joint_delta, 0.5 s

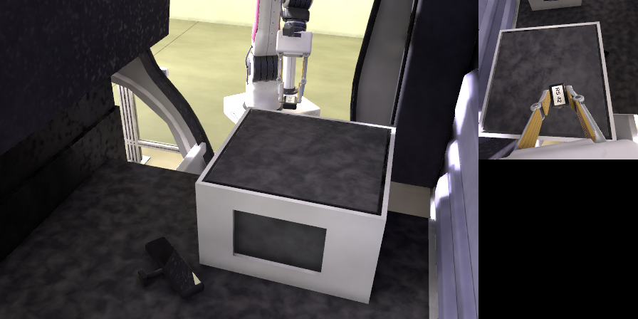R joints 18 5 95 -10 51 -160, 524 -206 401, 41 -28 -87, -56 -83 0, 39. Camera 1581 -912 994, -75 39 -54, 46 89 0

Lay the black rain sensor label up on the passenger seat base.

R395548505522438461463
